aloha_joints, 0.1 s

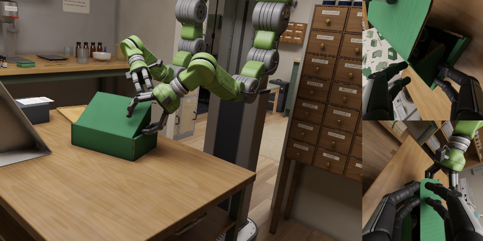R joints -2 -12 41 93 82 -108 17, 524 5 1020, 34 75 -56, 68 22 70, 9, tips 18 -13 147, 18 12 147, -18 13 147, -18 -13 147. L joints 3 3 39 72 68 -104 -17, 631 81 971, 43 -56 -71, -43 56 -70, 59, tips 18 37 146, 18 -38 147, -18 -33 146, -18 34 146. Torso joints 740. Base. Camera 1289 774 1277, -75 -60 -30, -64 76 9
[0.053, 0.057, 0.687, 1.248, 1.187, -1.809, -0.289, 0.47, 0.018, 0.037, 0.146, 0.018, -0.038, 0.147, -0.018, -0.033, 0.146, -0.018, 0.034, 0.146, -0.038, -0.209, 0.719, 1.616, 1.434, -1.882, 0.294, 0.07, 0.018, -0.013, 0.147, 0.018, 0.012, 0.147, -0.018, 0.013, 0.147, -0.018, -0.013, 0.147, 0.740, 0.000, 0.000, 0.000]

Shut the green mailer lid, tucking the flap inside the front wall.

[0.040, 0.070, 0.687, 1.234, 1.163, -1.824, -0.274, 0.48, 0.018, 0.041, 0.146, 0.018, -0.036, 0.147, -0.018, -0.033, 0.146, -0.018, 0.034, 0.146, -0.021, -0.257, 0.600, 1.691, 1.398, -1.638, -0.016, 0.07, 0.018, -0.013, 0.147, 0.018, 0.012, 0.147, -0.018, 0.013, 0.147, -0.018, -0.013, 0.147, 0.739, 0.000, 0.000, 0.000]
